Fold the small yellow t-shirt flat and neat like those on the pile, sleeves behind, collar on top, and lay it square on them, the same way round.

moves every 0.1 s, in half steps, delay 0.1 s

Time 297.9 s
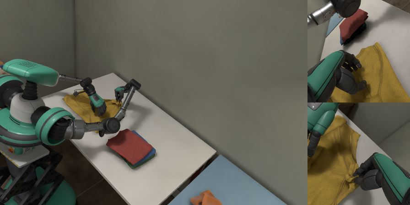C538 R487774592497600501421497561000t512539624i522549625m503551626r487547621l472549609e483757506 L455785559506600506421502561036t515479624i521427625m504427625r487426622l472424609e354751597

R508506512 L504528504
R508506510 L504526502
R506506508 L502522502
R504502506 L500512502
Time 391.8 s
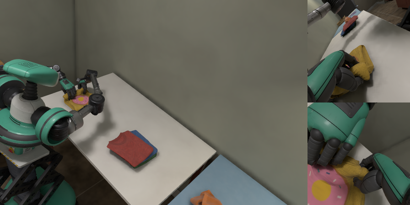C538 R417794623510599491424514564009t516537622i520561624m504562624r487560622l472562609e457742535 L397794599519597485426524562007t515462621i520440625m504439624r488440622l473439609e295757593

Rt504532483i500480492m501488496r500497500l500497500 Lt505470484i500522491m501510496r500503499l500502500
Ri499479492 Lt505469484i500523491m500511496r500504499l500503500
Rt504533483r500497499l500498500
R500496500m500487495r500497499l500498500 L500496498t503467483m500512496r500505499l500502500
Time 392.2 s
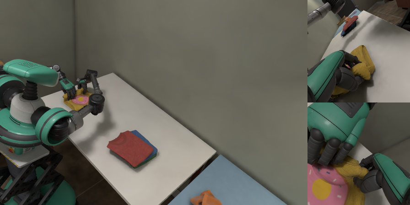C538 R417794623510599491424514564008t516538622i521561625m504561625r487558622l472559609e457742535 L397794599519597485426524562006t517462622i528442625m505440624r487442622l472442610e295757593

R502490500t504534482i500478491 L500490498t503466482i490519492l500502500
R504484500500500498500i500477491m501487495r500497500 L502486498t503465482m500512495
R502484498m502487495l501499500 L502484498i491521491m501512495r500504499l500502500
R502484498498500498500t504535481m501486495 L502484496i493523490m501513495r501505499e502490502
